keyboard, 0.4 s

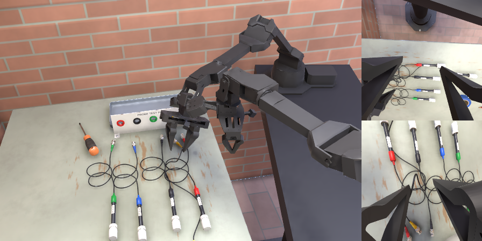R -33 754 786, -28 87 -41, -90 -39 -20, 40. L 114 655 700, 3 100 1, -5 1 -100, 66. Camera 868, -2 64 77, 100 3 0

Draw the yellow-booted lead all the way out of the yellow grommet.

R> r9 w7 x1
